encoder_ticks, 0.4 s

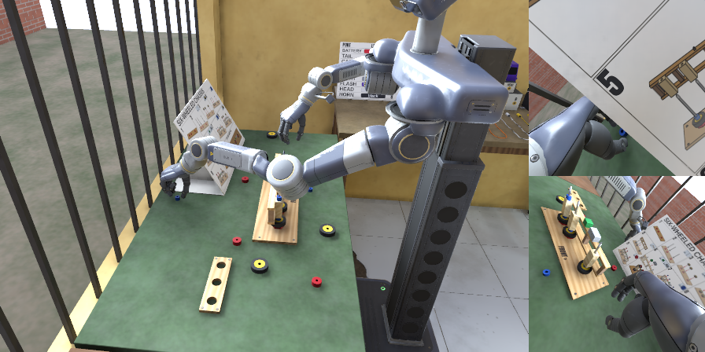R joints 95 85 -101 128 81 -47 -2, 359 -247 122, 0 0 -100, 82 58 0, 34, tips 15 22 124, 24 71 125, 6 72 126, -10 41 66, -22 39 60. L joints -1 67 -61 32 41 -46 20, 725 15 28, 5 -1 -100, -96 26 -5, 28, tips 15 -25 125, 24 -68 126, 6 -68 125, -10 -40 66, -22 -39 60. Torso joints 556. Base. Camera 337 1052 776, 8 -84 -53, -99 -10 1
3129,3019,898,3503,2964,1514,2025,34,15,22,124,24,71,125,6,72,126,-10,41,66,-22,39,60,2035,2806,1348,2413,2515,1530,2277,28,15,-25,125,24,-68,126,6,-68,125,-10,-40,66,-22,-39,60,556,0,0,2048

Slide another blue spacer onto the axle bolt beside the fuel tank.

3129,3020,898,3503,2964,1514,2025,34,15,22,124,24,71,126,6,72,126,-10,41,65,-22,39,60,2024,2799,1352,2390,2515,1551,2271,12,15,-33,125,24,-59,126,6,-60,125,-10,-40,66,-21,-39,60,556,0,0,2048
